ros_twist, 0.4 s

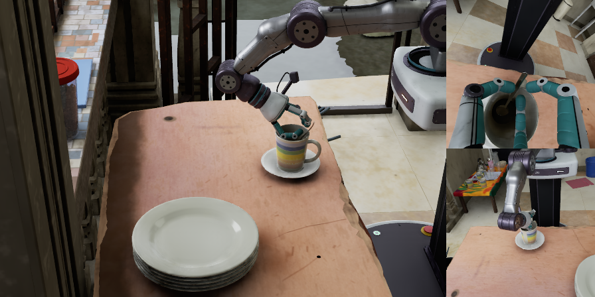R 336 -57 120, -81 17 -56, 26 96 -8, 18, tips 0 -16 111, 14 8 111, -13 8 111. Camera 631 1501 1056, -5 -84 -54, -100 6 0

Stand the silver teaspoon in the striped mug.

twist: {linear: {x: 0.051, y: -0.009, z: 0.161}, angular: {x: -0.06, y: -0.27, z: 0.00}}
gripper: {position: 0.019}
thumb: {thumb_x: 0.000, thumb_y: 0.000, thumb_z: 0.000}
index: {index_x: 0.000, index_y: 0.000, index_z: 0.000}
middle: {middle_x: 0.000, middle_y: 0.000, middle_z: 0.000}
